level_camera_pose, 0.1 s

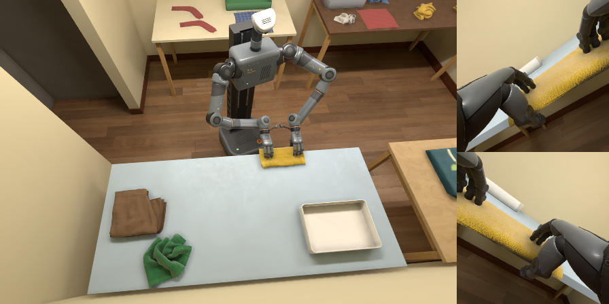R 275 1326 693, 8 84 -53, 4 -54 -84, 64, tips 17 7 124, 27 87 125, 6 88 124, -16 88 121. L 445 1325 708, 2 85 -53, -10 53 84, 64, tips 17 -7 124, 27 -88 125, 6 -88 125, -16 -87 121. Base. Camera 1329, 0 88 47, 100 0 0
R569832423508584447504446416064t500500500i500500500m500500500r500500500 L611831427502585447490553584064t500500500i500500500m500500500r500500500 B500500500

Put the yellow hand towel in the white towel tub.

R569832424508584447504447415063i500499500m500498501 L612832428502585447490553584063i500501501m500501500r500499500
